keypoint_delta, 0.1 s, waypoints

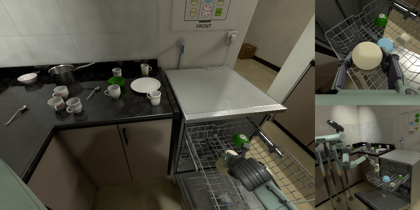R 329 576 326, 27 74 61, 86 10 -50, 65. Base. Head 32 39. Camera 1342, 0 63 78, 100 0 0

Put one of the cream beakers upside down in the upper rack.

R505528491498500498494496509 B500500500 E501499
